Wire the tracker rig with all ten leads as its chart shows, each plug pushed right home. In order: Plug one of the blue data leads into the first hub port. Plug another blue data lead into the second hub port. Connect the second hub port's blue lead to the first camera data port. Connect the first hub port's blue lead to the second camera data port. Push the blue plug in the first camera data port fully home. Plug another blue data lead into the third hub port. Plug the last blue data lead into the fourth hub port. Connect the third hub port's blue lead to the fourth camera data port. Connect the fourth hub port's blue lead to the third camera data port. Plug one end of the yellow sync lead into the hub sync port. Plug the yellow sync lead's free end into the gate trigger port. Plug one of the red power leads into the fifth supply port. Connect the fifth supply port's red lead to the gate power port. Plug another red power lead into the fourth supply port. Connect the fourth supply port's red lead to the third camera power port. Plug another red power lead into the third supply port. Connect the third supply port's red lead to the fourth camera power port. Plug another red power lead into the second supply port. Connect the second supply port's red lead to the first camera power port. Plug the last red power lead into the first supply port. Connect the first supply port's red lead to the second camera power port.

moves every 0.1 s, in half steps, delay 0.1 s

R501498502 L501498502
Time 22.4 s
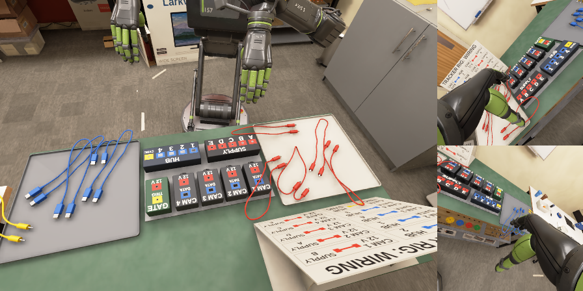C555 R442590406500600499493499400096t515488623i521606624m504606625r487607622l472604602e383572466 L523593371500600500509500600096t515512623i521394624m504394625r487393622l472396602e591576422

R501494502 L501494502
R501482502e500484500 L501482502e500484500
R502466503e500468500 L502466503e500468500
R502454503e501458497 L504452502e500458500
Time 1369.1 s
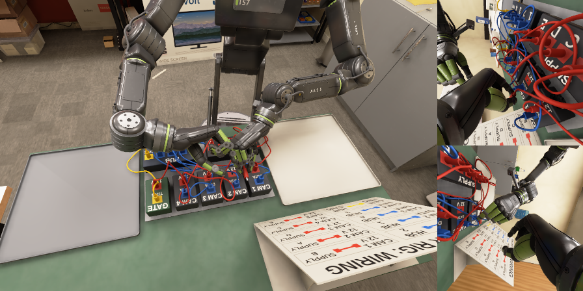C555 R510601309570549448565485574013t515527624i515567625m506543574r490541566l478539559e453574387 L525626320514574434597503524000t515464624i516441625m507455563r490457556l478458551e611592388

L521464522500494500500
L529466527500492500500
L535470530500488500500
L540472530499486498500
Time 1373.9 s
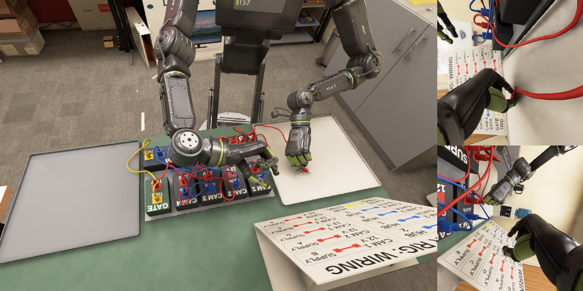C555 R538611306570549448565485574013t515527624i515567625m506543574r490541566l478539559e474576383 L578648335551573455563503578005t515467625i515438626m507455563r490457556l478458551e635601413

Lt500507500i500493500m500501504r500502506l500501504
Li500499500m499501507r500501504l501502504
Lm499502507r500500503l501501506
Lr500500502
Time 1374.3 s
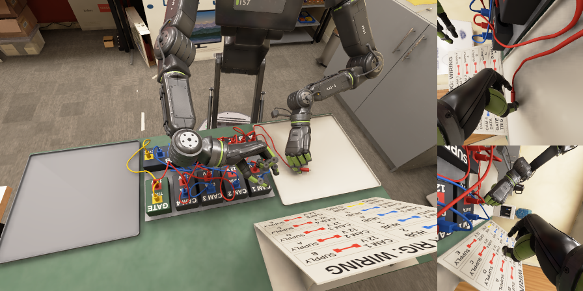C555 R538611306570549448565485574013t515527624i515567625m506543574r490541566l478539559e474576383 L578648335551573455563503578018t515476624i515430625m506457571r490460561l479461556e635601413

L498496501m500500502r500500502l500499503
L498492501m500499502r500500502l500500501
L498488501499500498500r500500502
L501484502r500500502
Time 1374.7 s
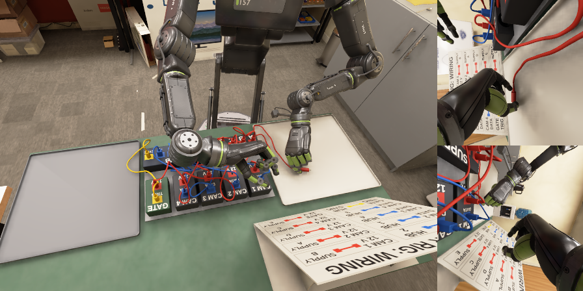C555 R538611306570549448565485574013t515527624i515567625m506543574r490541566l478539559e474576383 L578647335552573455563503578017t515476624i515430625m506456574r490460564l479461559e635601413

L503482498496498493500r500500502
L509482495491498485500
L510486494490498480500
L507488493491498482500
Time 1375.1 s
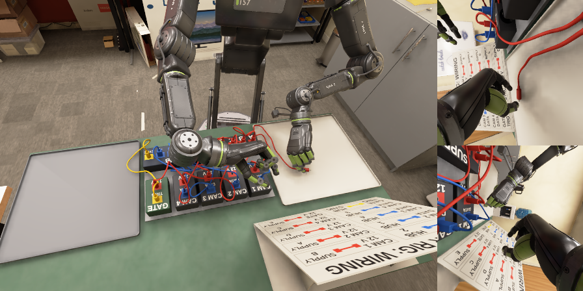C555 R538611306570549448565485574013t515527624i515567625m506543574r490541566l478539559e474576383 L580644334559565452562501578018t515476624i515430625m506456574r490460566l479461559e634601412

L504492495493500488500
L502496499497500495500
hold
L499496503
